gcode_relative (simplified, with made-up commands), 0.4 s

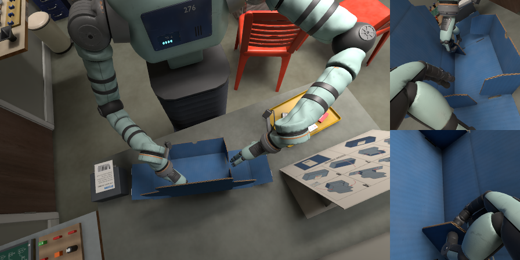R 451 -153 44, 17 -17 -97, 76 65 1, 0, tips 14 29 89, 17 42 89, 5 39 50. L 422 105 137, -13 -4 -99, -30 96 0, 81, tips 13 10 103, 18 -89 104, 3 -88 105. Base. Camera 555 -33 803, -38 -1 -93, 25 96 -11

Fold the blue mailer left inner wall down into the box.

T2 G91 G1 X-2.3 Y8.2 Z-1.4 A-1.0 B1.4 C4.2 S80.6
